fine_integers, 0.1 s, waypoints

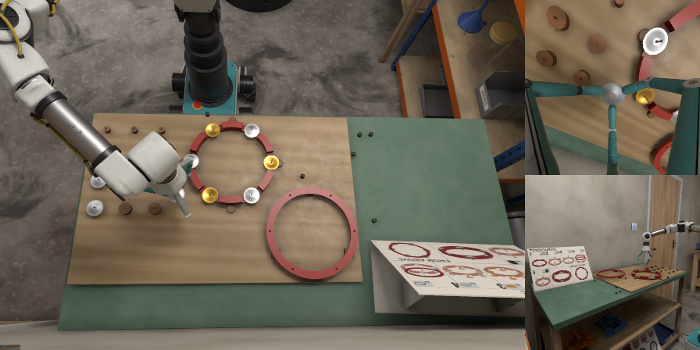R 626 -24 57, 0 -1 -100, -3 100 -1, 34, tips 0 -23 166, 21 12 166, -20 12 167. Base. Camera 898 151 1020, -33 5 -94, 0 100 6
62621,-2448,5685,467,-31369,81,3438,0,-2306,16648,2103,1205,16643,-2039,1164,16680,0,0,0

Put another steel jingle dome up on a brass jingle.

61660,2010,5120,119,-31375,74,1996,0,-1985,16507,1610,863,16447,-1486,872,16442,-2,-4,1
